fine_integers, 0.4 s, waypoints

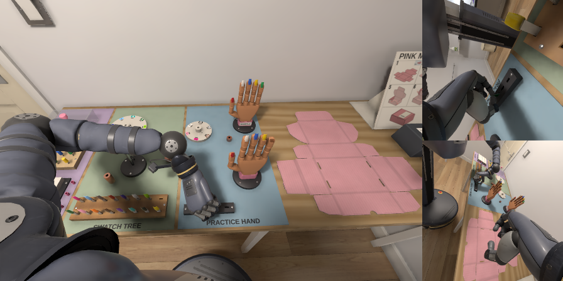R 440 -410 276, 0 0 -100, 8 100 0, 14, tips 17 26 106, 17 67 108, 7 44 74, -10 40 66, -21 39 59. L 298 81 26, 20 -54 -82, 93 36 0, 0, tips 17 -37 106, 19 -52 108, 6 -43 72, -10 -40 64, -22 -39 58. Base. Head 19 50. Camera 123 25 551, 61 21 -77, 32 -95 0
44034,-40972,27638,1311,31366,54,1408,1695,2645,10617,1718,6730,10782,654,4377,7442,-974,3997,6573,-2140,3875,5926,29838,8128,2575,14762,21402,-4637,0,1740,-3680,10648,1913,-5166,10765,635,-4317,7153,-989,-4042,6357,-2165,-3915,5751,0,0,0,3301,8722

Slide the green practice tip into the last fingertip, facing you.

44030,-40974,27637,1312,31367,53,1408,1671,2653,10606,1706,6732,10785,654,4388,7375,-978,3998,6570,-2122,3866,5924,30263,7464,8538,14766,21454,-4727,20,1741,-3817,10588,1910,-5044,10708,618,-4308,7202,-998,-4055,6393,-2142,-3914,5742,-10,0,0,3290,8725
